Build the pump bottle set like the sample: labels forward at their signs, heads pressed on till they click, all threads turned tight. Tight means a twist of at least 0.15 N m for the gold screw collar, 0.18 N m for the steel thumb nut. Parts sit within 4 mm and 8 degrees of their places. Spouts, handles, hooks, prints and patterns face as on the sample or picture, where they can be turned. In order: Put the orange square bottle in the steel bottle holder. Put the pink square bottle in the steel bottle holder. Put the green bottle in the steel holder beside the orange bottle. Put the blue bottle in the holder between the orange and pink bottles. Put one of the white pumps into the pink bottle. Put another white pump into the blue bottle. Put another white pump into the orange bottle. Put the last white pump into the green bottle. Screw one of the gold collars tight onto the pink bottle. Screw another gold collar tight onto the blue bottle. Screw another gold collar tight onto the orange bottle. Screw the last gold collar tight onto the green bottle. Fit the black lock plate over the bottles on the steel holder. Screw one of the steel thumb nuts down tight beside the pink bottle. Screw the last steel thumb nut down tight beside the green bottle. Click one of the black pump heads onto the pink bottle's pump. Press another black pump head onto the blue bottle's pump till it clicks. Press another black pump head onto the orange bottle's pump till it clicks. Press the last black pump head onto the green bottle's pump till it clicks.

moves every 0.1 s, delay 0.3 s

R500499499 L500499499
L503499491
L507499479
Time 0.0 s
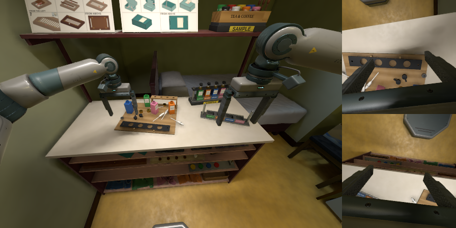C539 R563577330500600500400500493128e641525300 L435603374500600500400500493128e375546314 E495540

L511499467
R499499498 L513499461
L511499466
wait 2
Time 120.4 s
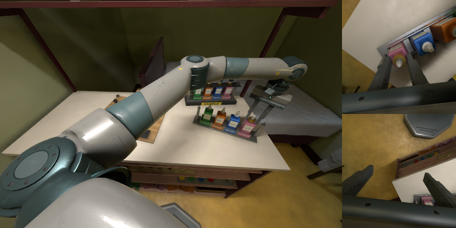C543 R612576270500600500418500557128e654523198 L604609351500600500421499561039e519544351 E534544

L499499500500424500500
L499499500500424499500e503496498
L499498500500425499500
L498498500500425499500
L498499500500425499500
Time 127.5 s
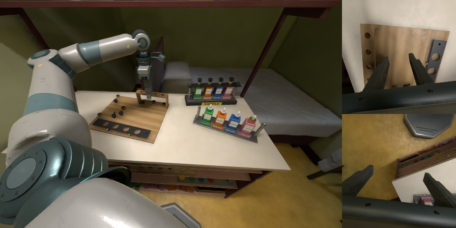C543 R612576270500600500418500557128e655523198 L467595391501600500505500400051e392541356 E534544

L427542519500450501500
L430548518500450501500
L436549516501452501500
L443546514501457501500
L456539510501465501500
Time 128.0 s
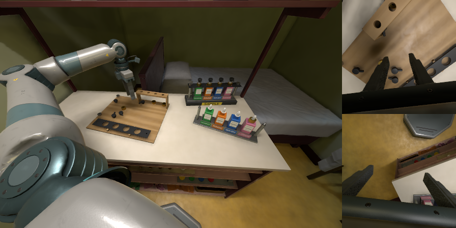C543 R612576270500600500418500557128e655523198 L435607400501600499569499427051e375549342 E534544

L471532507501474501500
L485522503501484500500
L494512501501492500500
hold
hold
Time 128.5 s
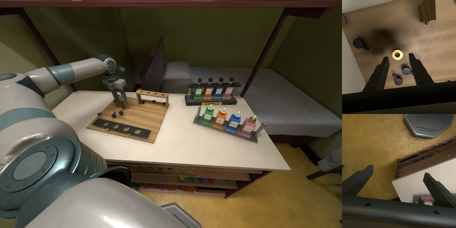C543 R612576270500600500418500557128e655523198 L417624405500600499596500472051e369552335 E534544

hold
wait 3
L502498498
L503498497
hold
hold
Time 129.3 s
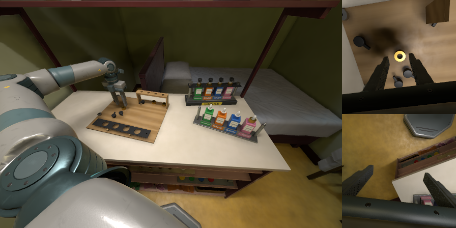C543 R612576270500600500418500557128e655523198 L415626405500600500597500476051e368553334 E534544

hold
L500507499
L500515499
L500521499
L500521499
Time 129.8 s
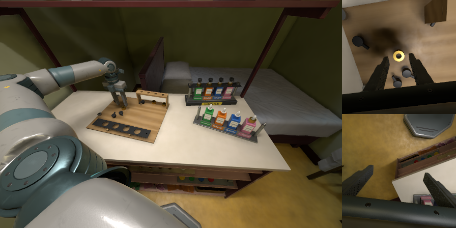C543 R612576270500600500418500557128e655523198 L416626405500600500597500476051e368553334 E534544

L500516499
L500509499
L500504499
hold
hold
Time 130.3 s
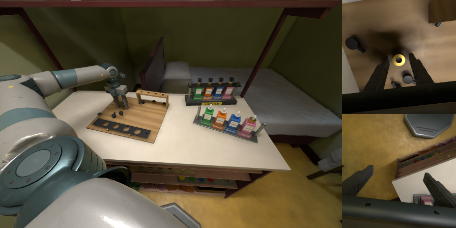C543 R612576270500600500418500557128e655523198 L416634405500600500597500476051e369553335 E534544

L500499499500500500460
L500498499500500500460
L500498499500500500460
L500498499500500500490
L501498499500500500490
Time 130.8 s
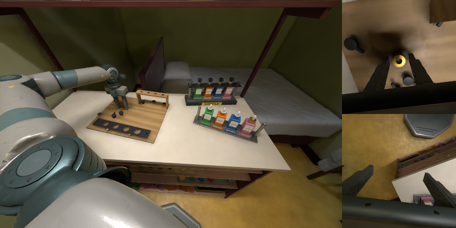C543 R612576270500600500418500557128e655523198 L416634405500600500597500476034e369554335 E534544

L501499498500500500490
hold
L500499498
hold
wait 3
L502485499
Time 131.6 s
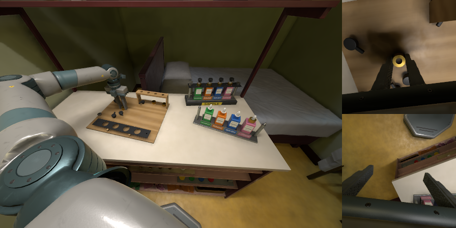C543 R612576270500600500418500557128e655523198 L416634405500600500597500476031e369554335 E534544

L506470498501498500500
L523454493501494500500
L541445487500489500500
L557441484500486500500
Re500500501 L564440482499484500500e524485527
L568442481499484500500
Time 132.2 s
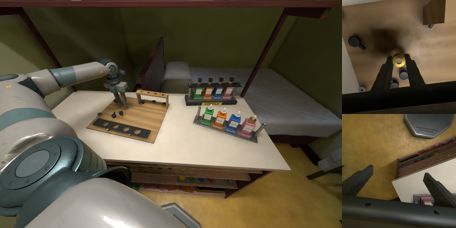C543 R612576270500600500418500557128e655523198 L420625404500600501598500479031e369553335 E534544

L570444480499483500500
L575450478500483500500
L578461477500483500500
L582474476500484500500
L585484475499484500500e556479538
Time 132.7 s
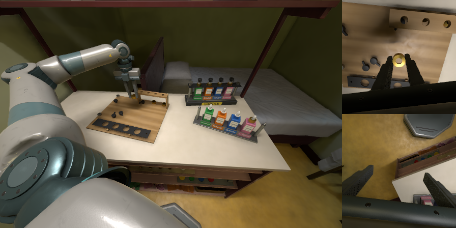C543 R612576270500600500418500557128e655523198 L445603397500600500600500501031e377548344 E534544

L586492475499484500500e561479537
L587496475500483499500e564480534
L587498475500483499500
L587499475500483499500
L588499476500483499500
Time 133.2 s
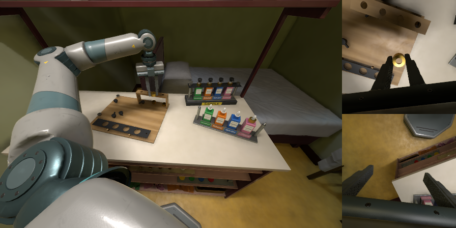C543 R612576270500600500418500557128e654523198 L478594388499600500597501523031e397539358 E534544

L588499476500484499500
L587499475500484499500e582486516
L587499475500484499500
L586499475500483499500
L587499475500483499500
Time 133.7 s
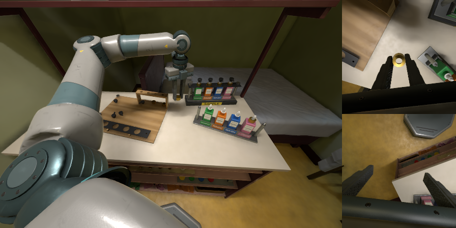C543 R612576270500600500418500557128e654523198 L513594379499600500589501545031e426533370 E534544

L587499476501483499500
L587499476501484499500
L586499476501484499500
L586499476500484499500
L584499476500484499500
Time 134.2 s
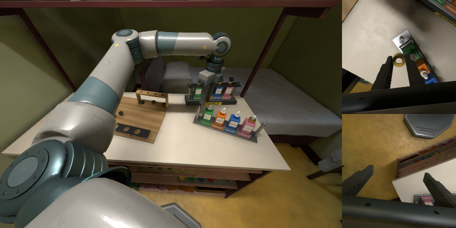C543 R612576270500600500418500557128e654523198 L548594369499600500576501565031e460529372 E534544

L578500478501485499500
L559504483501488499500
L537508490501492499500
L516508496
hold
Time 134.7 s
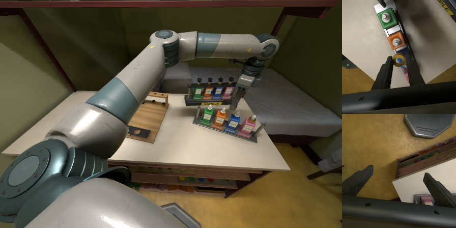C543 R612576270500600500418500557128e654523198 L582594360499600499560501580031e494528363 E534544

L500501500
hold
hold
hold
hold
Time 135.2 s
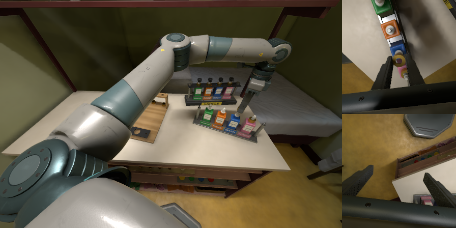C543 R612576270500600500417500556128e654523198 L589597358500600500556500583031e503530359 E534544

L497499500
L496499501
L496499501
hold
hold
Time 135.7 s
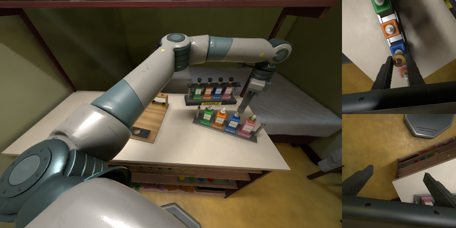C543 R612576270500600500418500557128e654523198 L589597358500600500556500583031e503530359 E534544

hold
L498510500
L498520500
L498523500
L498518500
hold
